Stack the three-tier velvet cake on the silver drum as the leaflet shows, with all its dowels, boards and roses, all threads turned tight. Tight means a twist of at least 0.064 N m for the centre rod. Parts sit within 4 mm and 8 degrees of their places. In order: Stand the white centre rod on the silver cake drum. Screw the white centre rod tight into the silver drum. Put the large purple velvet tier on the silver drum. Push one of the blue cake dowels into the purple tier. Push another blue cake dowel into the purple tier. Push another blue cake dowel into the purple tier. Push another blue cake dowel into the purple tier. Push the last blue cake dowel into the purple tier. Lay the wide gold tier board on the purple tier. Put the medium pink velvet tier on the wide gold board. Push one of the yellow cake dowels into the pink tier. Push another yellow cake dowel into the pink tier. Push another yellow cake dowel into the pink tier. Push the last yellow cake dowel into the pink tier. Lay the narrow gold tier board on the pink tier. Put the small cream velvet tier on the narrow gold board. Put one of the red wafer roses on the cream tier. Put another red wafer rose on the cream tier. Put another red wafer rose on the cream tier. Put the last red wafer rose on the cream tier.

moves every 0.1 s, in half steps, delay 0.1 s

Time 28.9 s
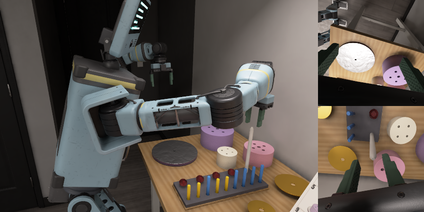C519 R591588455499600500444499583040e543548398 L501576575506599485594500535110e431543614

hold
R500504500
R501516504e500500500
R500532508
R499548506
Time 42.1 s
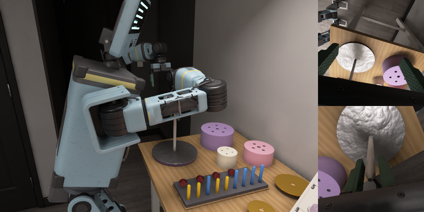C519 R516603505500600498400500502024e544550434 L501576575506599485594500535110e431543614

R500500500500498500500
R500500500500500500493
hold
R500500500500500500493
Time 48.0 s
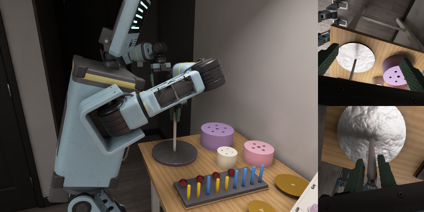C519 R516604505500600498592499460024e539534434 L501576575506599485594500535110e431543614

R500498500500392500500
R500500500500394500500e508520498
R500500500500394500500
R498500500500392500500
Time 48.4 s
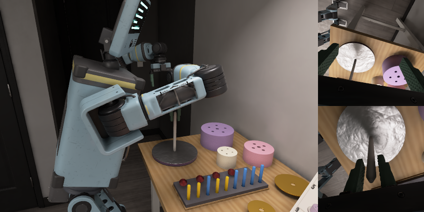C519 R516604505500600498595501530024e541539434 L501576575506599485594500535110e431544614

R500500500500392500500e504516499
R500500500500394500500
R500500500500394500500
R500502500500394500500e504518501
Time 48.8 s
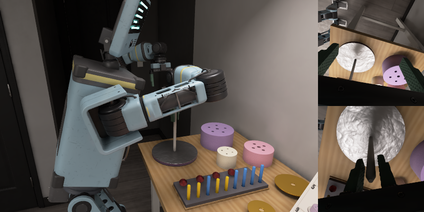C519 R516604505500600498543502590024e542543434 L501576575506599485594500535110e431543614

R500498500500392500500
R500500500500392498500
R500500500500394500500e504514499
R500500500500394500500
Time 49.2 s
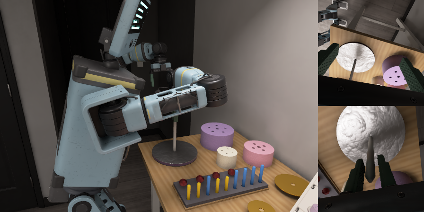C519 R516604505500600498463502593024e543547434 L501576575506599485594500535110e431543614

R500500500500394500500
R500500500500392500500e502512500
R500500500500394500500
R500500500500402500500
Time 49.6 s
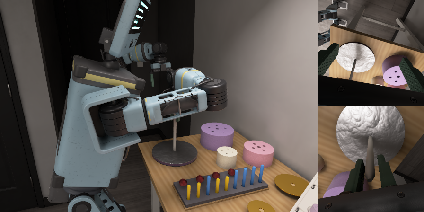C519 R516604505500600498407501537024e543550434 L501576575506599485594500535110e431543614

R500500500500438500500
hold
R500500500500496500500
R500500500500500500493
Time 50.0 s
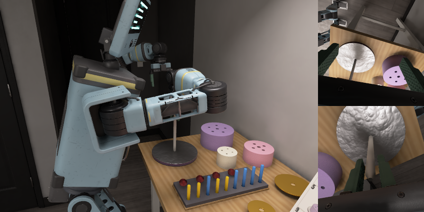C519 R516604505500600498400500500024e544551434 L501576575506599485594500535110e431543614

R500500500
R500500500500500500493
R500500500500500500493
hold
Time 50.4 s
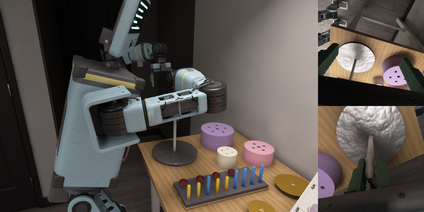C519 R516604505500600498400500500014e544551434 L501576575506599485594500535110e431543614

R498500500500500500494
hold
hold
R498500500500508500500
R500502500500546500500e500490498
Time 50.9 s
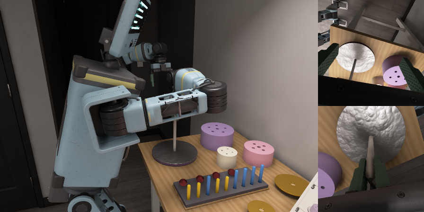C519 R516604505500600498400500501013e544551434 L501576575506599485594500535110e431543614

R500504500500586500500
R498504500500604500500e498486498
R498506500500606500500
R498506500500606500500
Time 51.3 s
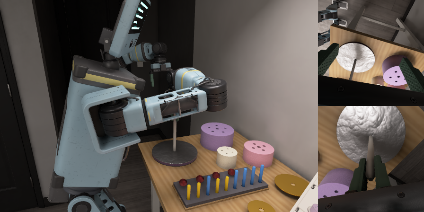C519 R516604505500600498420501560013e543548434 L501576575506599485594500535110e431543614

R498506500500608500500e498486500
R498506500500608500500
R498506500500608500500e498484498
R496506501500606500500
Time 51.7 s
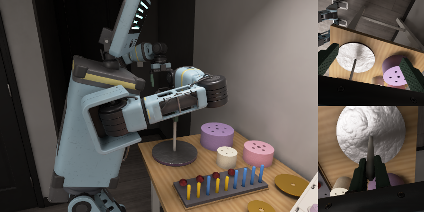C519 R516604505500600498489502599013e543545434 L501576575506599485594500535110e431543614

R496506501500606500500
R497506503500608500500e496484501
R497506503500608500500
R497506503500606500500e494480501
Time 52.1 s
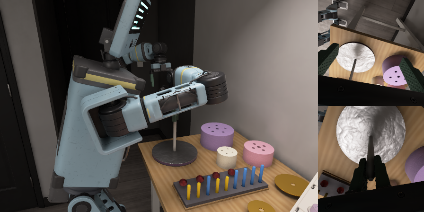C519 R516604504500600498565502576013e542541434 L501576575506599485594500535110e431543614

R498506502500606500500
R498506502500608500500e493480504
R498508502500608500500
R499508504500606500500e493480504
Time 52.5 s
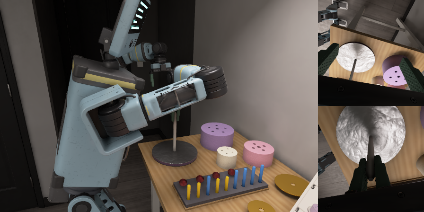C519 R516604504500600498600500505013e540537434 L501576575506599485594500535110e431543614

R499508504500606500500e491478506
R499508504502608500500e491480506
R500508502502608500500e489478506
R500508502500608500500e489478506
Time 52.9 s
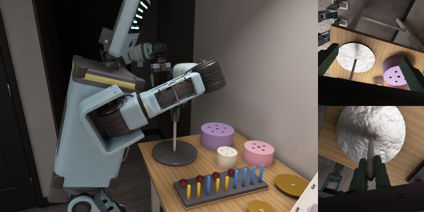C519 R516604504500600498572499430013e538531434 L501576575506599485594500535110e431544614

R500508502500608498500e489476504
R500508502500606498500e486474509
R500508502500606500500e485472507
R500508502500608500500e485474507
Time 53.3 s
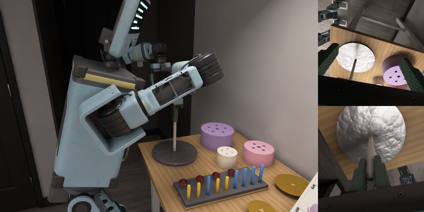C519 R516604505500600498499498400013e535525435 L501576575506599485594500535110e431543614

R500508502500608498500e482472510
R502508502500608500500e478468511
R502508500500600500500e478470511
R500508500500562498500e488486509
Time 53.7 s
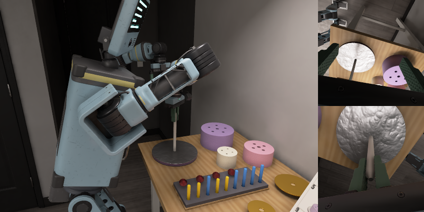C519 R516604505499600498426498432013e531519437 L501576575505599485594500535110e431544614

R500508500500522498500
hold
hold
R502508500500500498511
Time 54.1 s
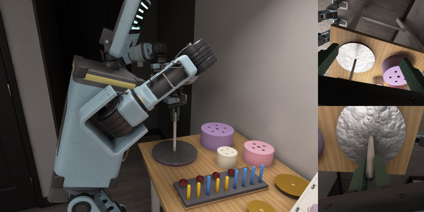C519 R516604505500600498415499447013e530518437 L501576575506599485594500535110e431544614

hold
hold
R500500500500498500500
R500500500500492500500
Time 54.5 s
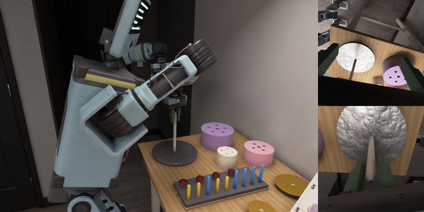C519 R516605505500600498415499447024e530518437 L501576575506599485594500535110e431544614

R500500500500454500500
R500500500500414500500
R500500500500398500500e517526494
R500500500498394500500
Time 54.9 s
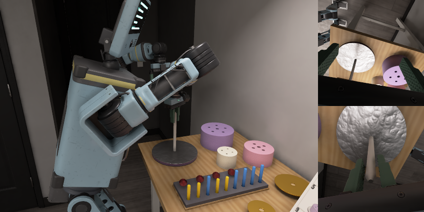C519 R516605505500600498447499415024e534523436 L501576575506599485594500535110e431543614

R500500500498394500500
R500502500500394500500
R500498502500394500500e513522493
R500500500500394500500
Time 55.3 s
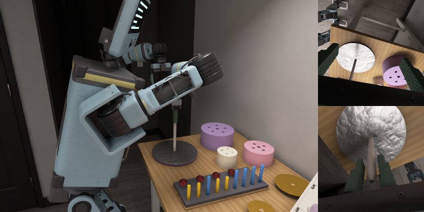C519 R516605505500600498525498403024e537529435 L501576575506599485594500535110e431543614

R500500500500392500500
R500498500498394500500e509520496
R500500500498394500500
R498500500500392500500
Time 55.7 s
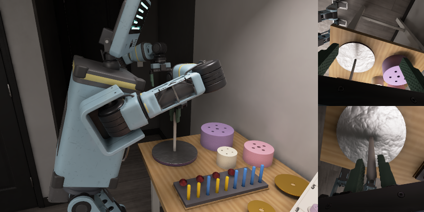C519 R516605505500600498592499461024e540535434 L501576575506599485594500535110e431543614

R500500500500392500500e508522498
R500500500500394500500
R500500500500394500500
R500500500500392500500e504516501
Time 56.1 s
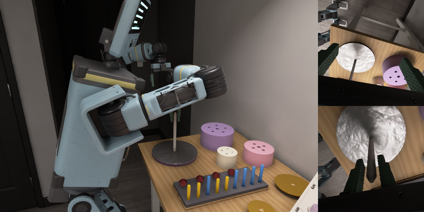C519 R516605505500600498595501531024e541540434 L501576575506599485594500535110e431543614

R500500500500392500500
R500498500500394498500
R500500500500394498500e504516501
R500500500500394500500
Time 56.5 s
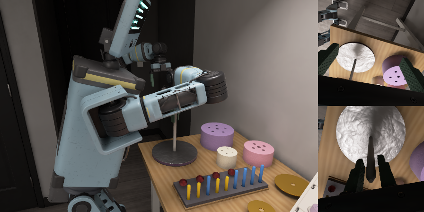C519 R516605505500600498542502591024e542544434 L501576575506599485594500535110e431544614

R500500500500394500500
R500500500500392500500e502512500
R500500500500392500500
R500500500500394500500
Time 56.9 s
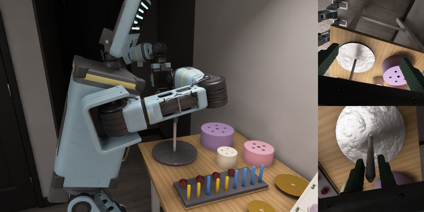C519 R516604505500600498462501592024e543547434 L501576575506599485594500535110e431543614

R500500500500394500500e502514502
R500498500500392500500
R500500500500392500500
R500500500500402500500e500510502
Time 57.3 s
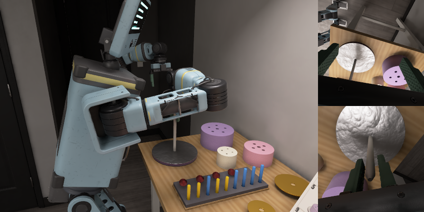C519 R516604505500600498406500535024e544551434 L501576575506599485594500535110e431543614

R500500500500440500500
R500500500500478500500
hold
R500500500500502500493
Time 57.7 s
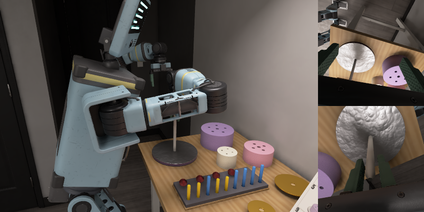C519 R516604505500600498400500498024e544551434 L501576575506599485594500535110e431543614

hold
R500500500500500500493
hold
R498500500500500500494
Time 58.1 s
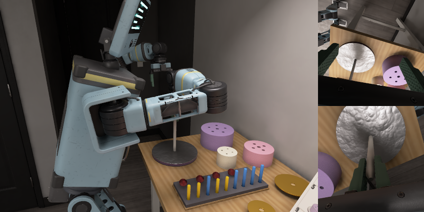C519 R516604505500600498400500498014e544551434 L501576575506599485594500535110e431543614

hold
R500500500500506500500
R500502500500542500500
R500502500500580500500e498490500
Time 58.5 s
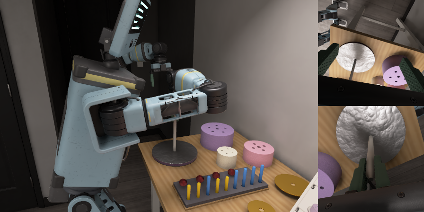C519 R516604505500600498400500505013e544551434 L501576575506599485594500535110e431543614

R498504500500596500500
R498504500500600500500
R498506500500598500500e498486500
R498506500500598500500
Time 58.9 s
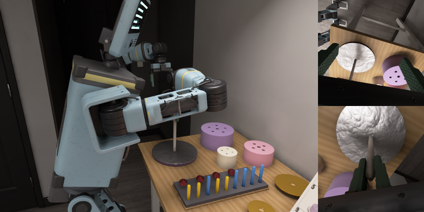C519 R516604505500600498436501576013e543548434 L501576575506599485594500535110e431543614

R498506500500600500500
R498506500500600500500e498488500
R498506500500598500500
R498506500500598500500e498486498
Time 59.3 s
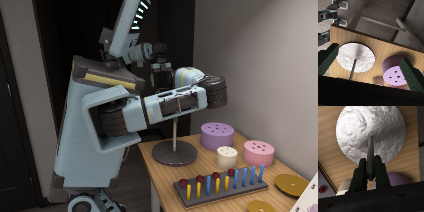C519 R516605505500600498497502600013e543545434 L501576575506599485594500535110e431544614

R498506500500600500500
R498506502500602500500e496484501
R498506502500600500500
R500504502502600500500
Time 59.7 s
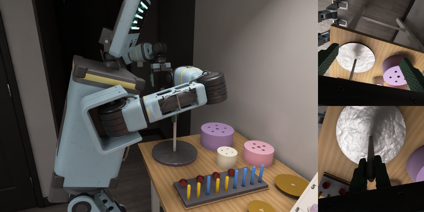C519 R516605505500600498566502575014e542542434 L501576575506599485594500535110e431543614

R500504500502600500500e496482499
R500504500502594500500
R500504500502560500500
hold
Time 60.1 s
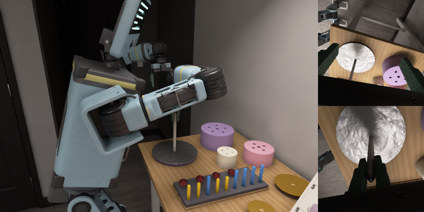C519 R516605505500600498599500515014e541539434 L501576575506599485594500535110e431544614

R500504500500504500500
hold
R500504500500500500527
hold
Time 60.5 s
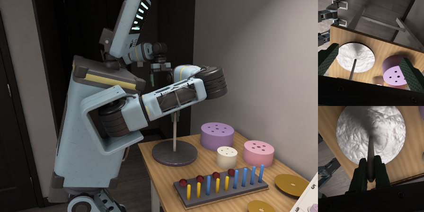C519 R516605505500600498599500511013e541539434 L501576575506599485594500535110e431544614

hold
hold
hold
hold
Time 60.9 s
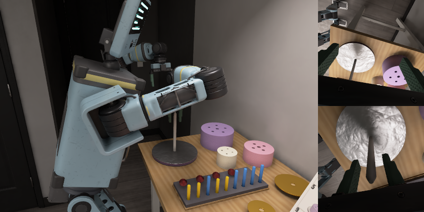C519 R516605505500600498599500511040e541539434 L501576575506599485594500535110e431544614

R498482500 L513508495500500500480
R500460500 L529518492
R504434501e488462492 L548530486500502500500
R510420500500500500540 L561540481
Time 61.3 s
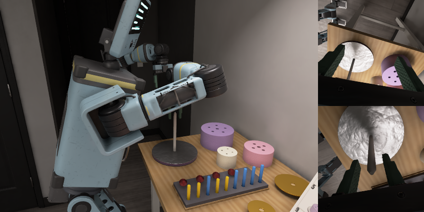C519 R516594505500600498599500511040e540535433 L509581572505599485594500534090e436544613

R543432501502498502540 L571546479500502500500
R580462501504496501540 L577550477500504500500
R601486503506494501530 L581550477
R605500504506494501500e510520481 L579550477500502498500e567508471
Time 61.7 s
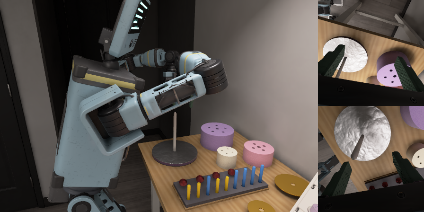C519 R534587505499600502599501514090e540534428 L526592567505599485595501532090e452546609

R603514505506494501500e510524488 L577548477498502498500e569508467
R601526503506494501500e511532494 L577546477500504498500
R599544503506494501500e512540497 L579552477
R593554505508494500500e511542502 L581550477500502498500
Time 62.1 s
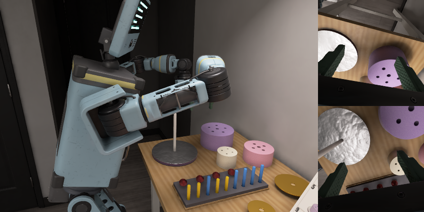C519 R553592506497600506598502519090e543541427 L541601563505599484595500530090e467549600

R582566503508494500500 L581550477
R577570504506494499500 L579548477500504498500
R575576505506494499500 L577550477
R575574505508494500500 L575550478500502500500
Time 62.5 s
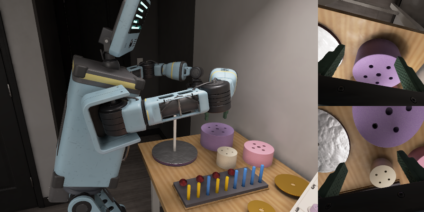C519 R571608507495599511597502523090e545552429 L558613557504599484596500528090e482556588

R568572504506494501500 L567550480500502500500
R556570504504496499500 L556548484500502498500
R531558504504498499500e498530519 L533540493
R509540502 L512532497
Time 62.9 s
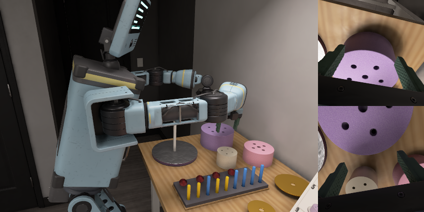C519 R583623507494599515596502527090e544562435 L570623554504598483596501527090e492563574

R500518502 L500518500
L500504500
R500502500
hold
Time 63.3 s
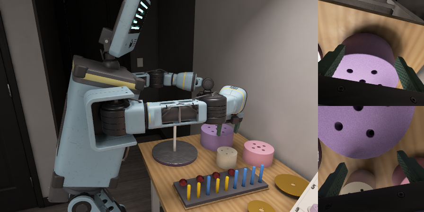C519 R583625508494599516596501527090e544563435 L571625554505598483596500527090e492564573

hold
hold
R500516500 L500516500
R500534500 L500536498
R500548502 L499550496
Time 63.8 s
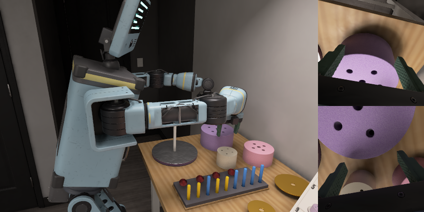C519 R583628507494599516596501527090e544565435 L570628554505598483596500527090e492567573

R501548504 L502548498e504518491
R497536507 L503536493
R496520511 L505518487
R495508515 L504508483
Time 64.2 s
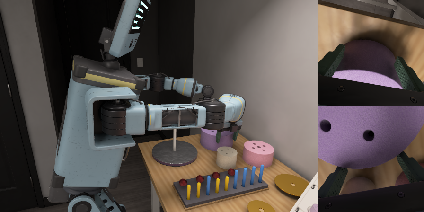C519 R583636509494599516596501527090e543570438 L571637552505598483596500527090e493570571

R494504518 L504504483
R494502518 L504504481
hold
hold
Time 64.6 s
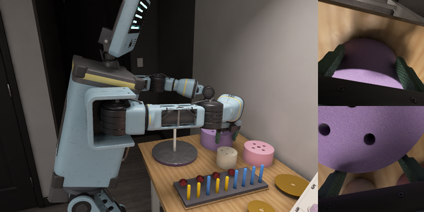C519 R583637509495599514596501527090e543570439 L571637551504599485596500527090e493570569

hold
R495490515 L503490485
R495474513 L503474487
R495448513 L503448487
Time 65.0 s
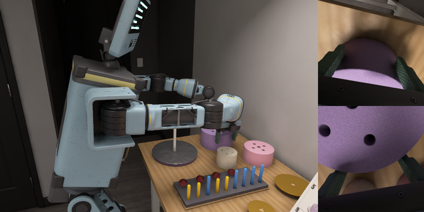C519 R583636510495599514596502527090e543569439 L571637551504599485596500527090e493569570

R494426511e503458495 L501428487
R492412510e503450495 L499414486
R494402509e501450496 L501402487
R494396511e498450500 L503396487
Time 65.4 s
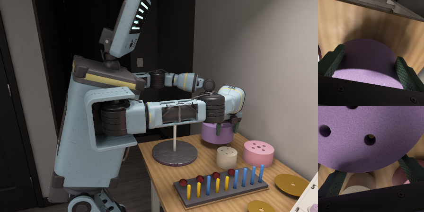C519 R583621510495599514596501527090e543559438 L571621551504599485596500527090e493560572

R494398509e495450503 L501398487
R490396508 L497396486
R485396507 L490396484
R474400503504498501500 L479400480e487446507
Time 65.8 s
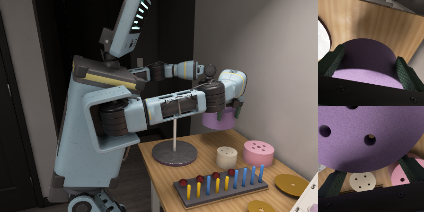C519 R582597509495599514596502527090e542549438 L571597551504599485596500527090e492550571

R463404498 L468406474496498499500e477444519
R447416491504496501500 L450416466
R433428484504494501500e499460449 L434428459496496499500
R420446478504494501500e499464439 L419446454496496499500
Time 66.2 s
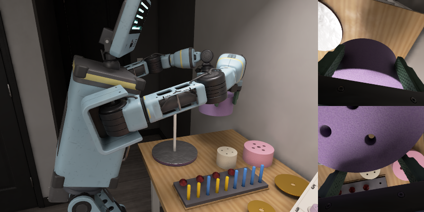C519 R573580505495599513596501529090e542540430 L560580546505599485595500530090e485539578

R411462476504494501500e501478436 L410464452496496499500
R409478475504494501500e501488438 L408478450496496499500
R409490475505492503500e500492445 L408490450496496499500
R408492473505492503500e497490447 L407492448496496499500
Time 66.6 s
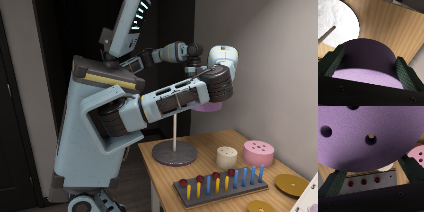C519 R557576499495599513595501532090e542536417 L543576539505599486594500534090e474535589

R406494473505494503500e496492452 L405494449496498499500
R406494473504494501500e495494458 L405494449496498499500
R409496475504492501500e495494466 L408496450496496499500
R419494476505494503500e494492471 L419494456
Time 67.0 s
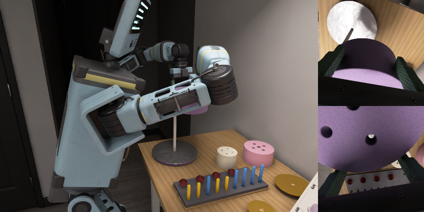C519 R538576491494599513593501536090e541534407 L522576531506599487592500538090e466532595

R431496482505494503500e495494477 L432498461494498499500
R448494489 L453496469
R464496495505496503500 L469496478
R480496502 L486494484
